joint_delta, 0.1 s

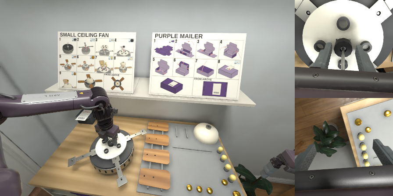R joints 146 61 -145 110 -78 21 129, 434 -358 1055, 0 0 -100, 0 100 0, 110. L joints 117 66 -127 111 -75 6 -51, 427 331 959, -1 0 -100, -6 -100 0, 45. Torso joints 763. Base. Head 19 34. Camera 139 28 1493, 78 26 -56, 32 -95 0

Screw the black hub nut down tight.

L486504517498495496772500 B500500500
